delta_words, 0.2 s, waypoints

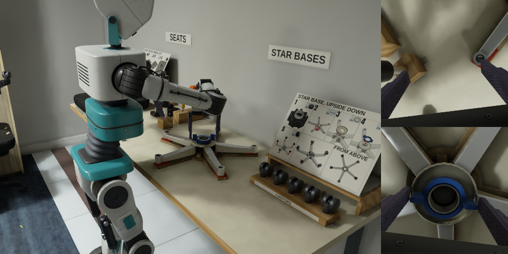R 75 598 1457, 0 100 0, 100 0 7, 122. L -153 522 1678, 32 92 24, 11 22 -97, 128. Base. Camera 692, 0 35 94, 100 -1 0

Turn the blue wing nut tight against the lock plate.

R left 17 up 9 away 23 tipaway 0 L right 0 B500500500
